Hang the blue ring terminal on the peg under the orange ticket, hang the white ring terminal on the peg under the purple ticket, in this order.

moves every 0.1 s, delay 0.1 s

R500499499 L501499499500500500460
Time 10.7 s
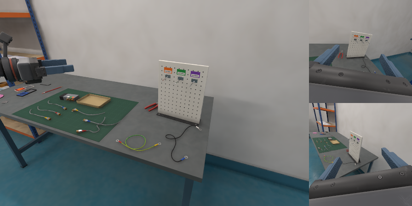C529 R605537334456507589582463544110e659645236 L424537382580507559560495420110e337636294

L508505497498500503460
L518515496496500507460
L532526493494501510460
L544535491492501512465
L550540490491501513500
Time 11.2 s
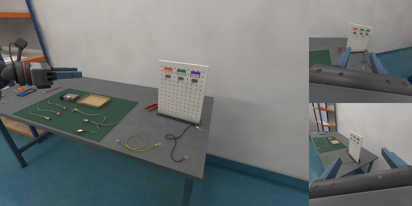C529 R605537334456507589582463544110e659644236 L433545381579519558560496420042e333632293

L551541490492501513500
L551540490492501512500
L548537490493501510500e495468525
R501499498 L546537490493501510500e506479533
L545536490494501509500e518495539
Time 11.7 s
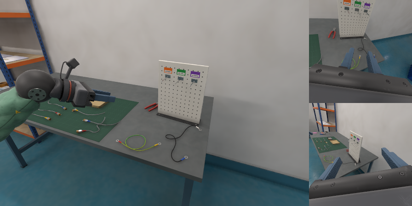C529 R605537334456507589582463544110e659645236 L460567376573544552559497419035e326615300

L544535490494501509500e530508544
L546537490494501510500e542520548
L548539490493501511500
L550541490493500511500
L548541491493500511500
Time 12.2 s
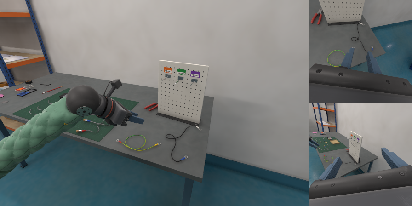C529 R606537334456507589582463544110e659644236 L484588371564562545558499419035e343619322

R499498498 L547544491492501512500
L545545491492501512500
L543547492491501513500
L537545494491501514500
L526538496491501513500
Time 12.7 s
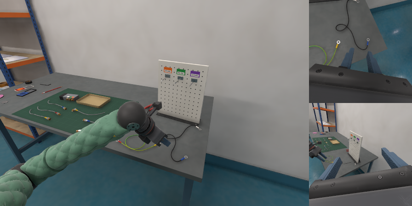C529 R605537333456507589582463544110e658644235 L508612367548581534558500418035e372632340

L515527497493501510500
L505513498
hold
hold
L499498500
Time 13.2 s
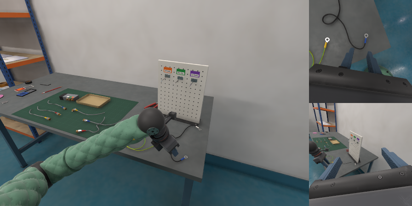C529 R605537333456507589582463544110e658644236 L514622366539588527557500418035e384635345

hold
hold
L498498500
hold
R499498499 L498498499
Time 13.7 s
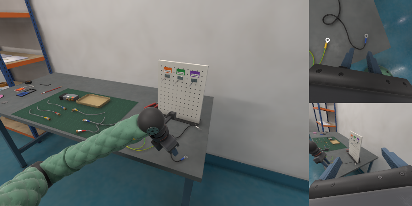C529 R605537333456507589582463544110e658644235 L514622367539588527557500418035e383635345

L499498499
hold
L499498499500500500486
L503501500500499500500
L510506502500498500500
L516510504500497500500
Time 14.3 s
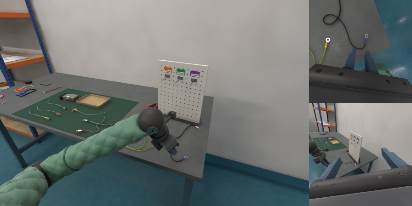C529 R605537333456507589582463544110e658644236 L515622367538588527557500418021e384635345

L520512505500497500500
L521514506500496500500
L519516505500496500500
L515516504500497500500
L508512502500498500500
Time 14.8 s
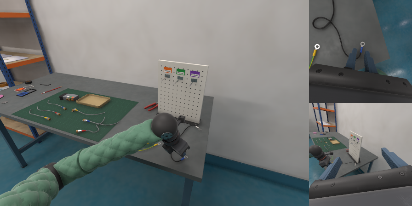C529 R605537333456507589582463544110e658644235 L525630370536589529562500422021e394639347

L503508500
hold
hold
R498499499
hold
L499500500
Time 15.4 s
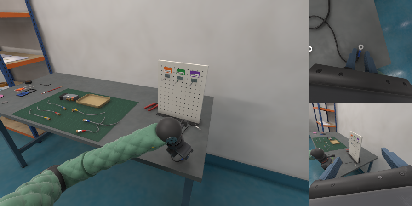C529 R605537333456507589582463544110e658644235 L527634370536589529564500423021e396641346

L499505500501503499500
R499498499 L499510500501506499500
L499509500500505499500
L499505500
hold
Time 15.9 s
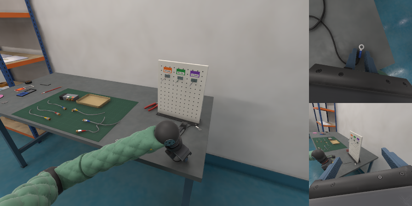C529 R605537333456507589582463544110e658644235 L527638371538588527559500419021e393642344

hold
L499499499500500500479
hold
hold
hold
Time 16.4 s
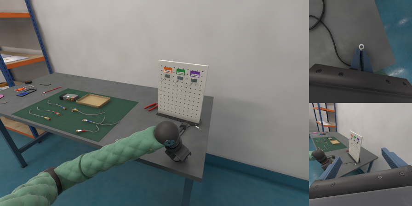C529 R605537333456507589582463544110e658644235 L527638371538588527559500419006e393642344

L500497500
L500492500
L499485500
L499474499
L499468499
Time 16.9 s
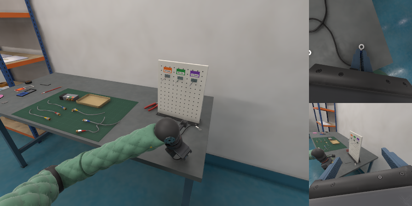C529 R605537333456507589582463544110e658644235 L527635371538588528559500419005e394641345

L499477499
L499492499
hold
hold
L505490511504499497500
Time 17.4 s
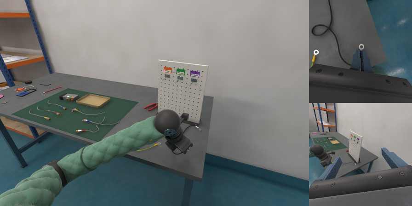C529 R605537333456507589582463544110e658644235 L527627371538588527559500419005e396637349

L511479524507498493500e508499503
L515467536511497489500
L516460545515496486500
L513455549518495482500
L507451550520495480500
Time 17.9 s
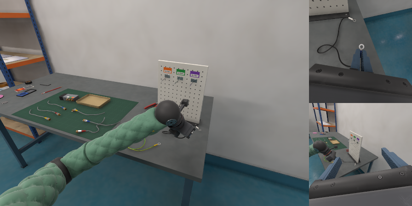C529 R605537333456507589582463544110e658644235 L534613387550575544563503422005e399636351

L496450550522495478500
L486452548523494477500
L474456544523494476500
L465462540523494477500
L461470535520494480500
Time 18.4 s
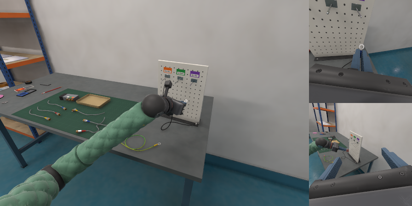C529 R605537333456507589582463544110e658644235 L529589412565529570572504431005e393640346

L462478530517495484500e495532468
L461481529516496485500e518548461
L455484531516496484500e536558455
L451487532515495485500e540551458
L459491526512495488500e532534471
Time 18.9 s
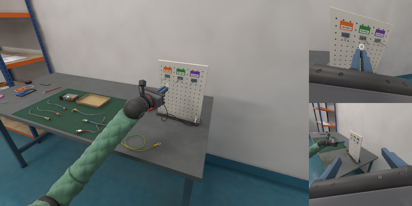C529 R605537333456507589582463544110e658644235 L508578430563488577578502437005e394659327

L472495517508497492500e522519483
L484498509504498496500e513510492
hold
hold
hold
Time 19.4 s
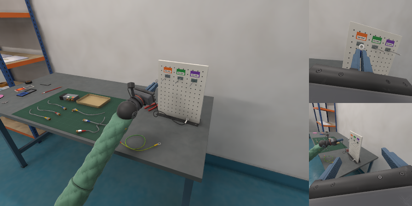C529 R605537333456507589582463544110e658644235 L498577437558475578580500440005e403669319

L499499499
hold
hold
L499499498
hold
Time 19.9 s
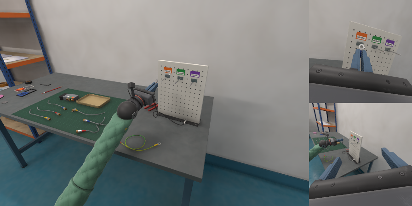C529 R605537333456507589582463544110e658644235 L498577436558475578580500440005e403669319

hold
hold
R492507508497503502460
R485517519493507505460
R476526529490509506460 L499499500
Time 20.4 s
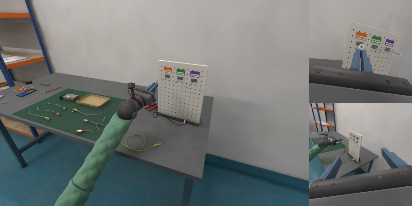C529 R603539336458509590584466542110e658644236 L498577436558475578580500440005e403669318

R471531535488511507500e489504528
R468534538488511507500e482509536
R467535539489510507460
R467535538490509506460
R467535538490509506500
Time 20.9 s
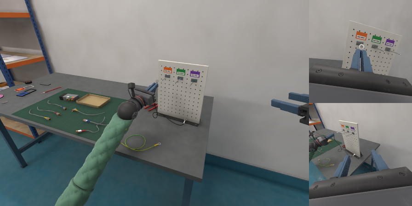C529 R589557355473523594594485531048e652647249 L498577436558475578580500440005e403669318

R467535538490509506500
R467535538490509505500
R466535538491509505500
R468534537491508505500
R468535537491508506500e456516529
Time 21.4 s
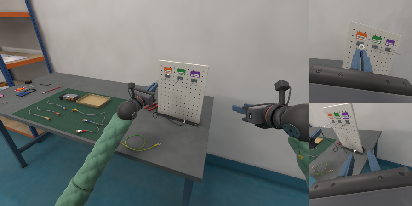C529 R572576376485537592599499517036e634655268 L498577436558475578580500440005e404669318

R469534536491508506500e456515527
R468536536491508505500
R469536536491509505500
R470537537490509506500e470502522
R471536537490509506500e495486524
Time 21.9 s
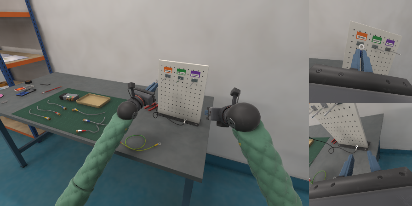C529 R556596396494551586599511501036e613661282 L498577436558475578580500440005e404669318

R472537536490510506500e509475526
R474538534489510507500e503477527
R475540534488511508500e489484527
R477540533487511509500e490481528
R483533526489510508500e498478525
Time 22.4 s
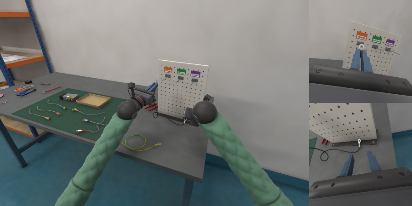C529 R541617415502567574595521478036e610652296 L498577436558475578580500440005e404669318

R492523517491508506500e502480519
R498511506495504503500e501490509
R500502501498502502500e499495504
hold
hold
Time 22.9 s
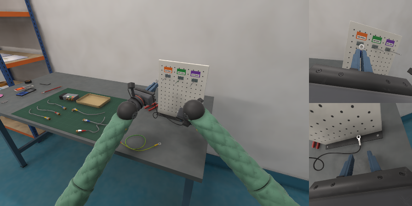C529 R538626422504575566591525466036e610645303 L498577435558475578580500440005e404669317

hold
hold
R501498499
R502497498
hold
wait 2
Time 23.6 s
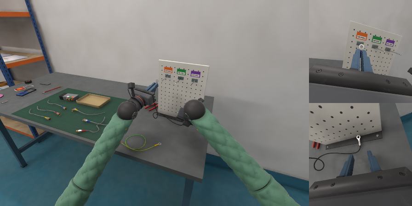C529 R538626421504575566591525466036e610645303 L498577436558475578580500440005e404669317

R502501506499500498485e505489508
R503505514499500496500e512477514
R505507520499500495500e513470517
R505509522498500495500e510470518
R505511522498500495500e507471518
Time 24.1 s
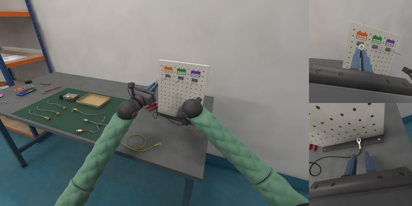C529 R539628426507575565592521466021e614637307 L498577436558475578580500440005e404669317

R504513520498500495500e505474516
R503511513499500496500e503480512
R502509507499500497500e502486508
R501506503500500499500e502490505
R501503501e502492504
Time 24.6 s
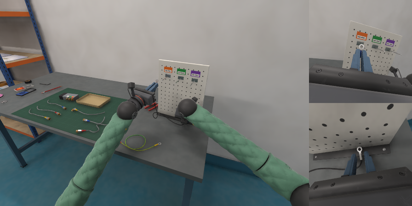C529 R541635436514577563593512465021e618625314 L498577435558475578580500440005e404669317

R501501500e501495503
R500499499
hold
R500498498500500500479
hold
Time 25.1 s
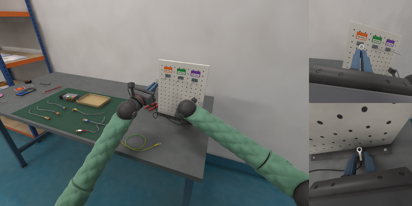C529 R541636437514576563593512465021e620622315 L498577435558475578580500440005e404669317

hold
hold
hold
R500495497
R499490493
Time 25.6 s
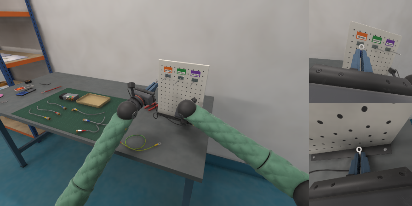C529 R541636436514577563593511465005e620622315 L498577435558475578580500440005e404669317

R496485486
R494483482
R495487487
R499494495
hold
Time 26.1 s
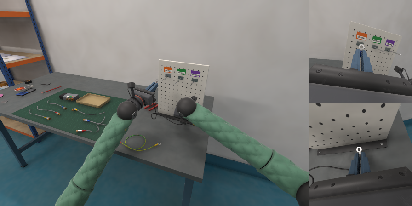C529 R539630431514576563593511465005e621621315 L498577435558475578580500440005e404669317

hold
hold
hold
L506499497
L510500497e518506498
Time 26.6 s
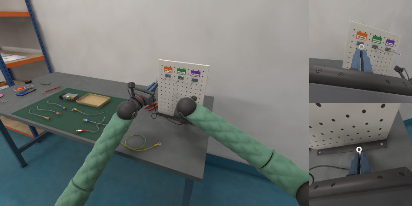C529 R539630431514576563593511465005e621621315 L498577435558475578580500440005e404669317

L511501498e522507497
L509501499e520506498
L507500500e517505499
L505499501e515503500
L504498503e514502502
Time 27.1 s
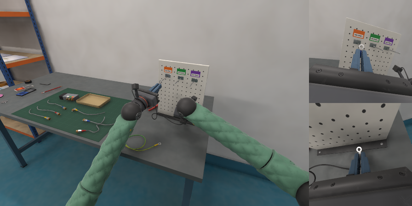C529 R539630431514576563593511465005e621621315 L503578435558475578580500440005e413673316

L505498505e514501503
L505498505e514500504
L504498505e513500503
L504498505e514500503
L505498508e514499505
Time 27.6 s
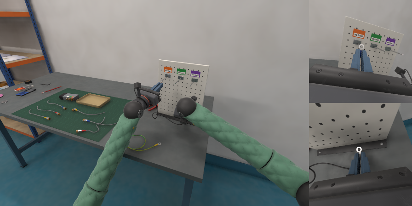C529 R539630431514576563593511465005e621621315 L505578439558475578580500440005e420674316

L508498514
L512498519
L512498520
L510499516
L506498510
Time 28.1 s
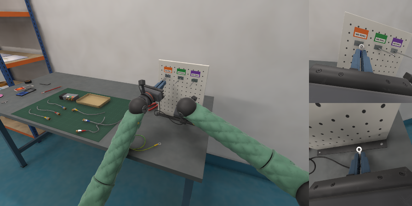C529 R539630431514577563593511465005e621621314 L509578447558475578580500440005e426671321

R500498498 L503499504
hold
hold
hold
L501499499500500500540
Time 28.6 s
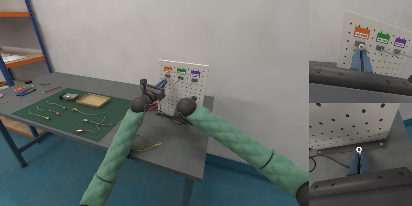C529 R539630431514576563593511465005e621621315 L511578450558475578580500440005e428670323

L501499499500500500540
L501499499500500500540
L501499499500500500540
L501499499500500500524
hold
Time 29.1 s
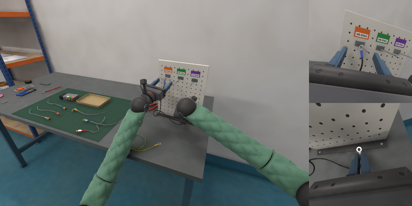C529 R539630431514576563593511465005e621621315 L511578450558475578580500440075e428670323

hold
hold
hold
hold
hold
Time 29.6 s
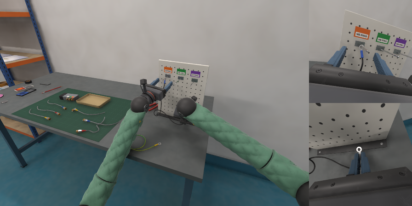C529 R539630431514576563593511465005e621621315 L511578450558475578580500440075e428670323

hold
R498487494504501498500e502492503 L495495490
R495473489509503495500e510474508 L488492480
R493457483515505491500e516451515 L479491469
R493450479518506488500e517437518 L474494463
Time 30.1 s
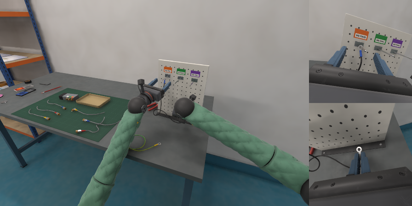C529 R537624428520570569592510463005e623616315 L507577444558475578580500440075e426671320

R494455481517505488500e511439517 L475497466
R496466486513504490500e504450514 L478498475
R498473490512504492500e500447514 L482499481
R497473491512504492500e499433515 L481499482
R498474491512504492500e494423515 L478498484
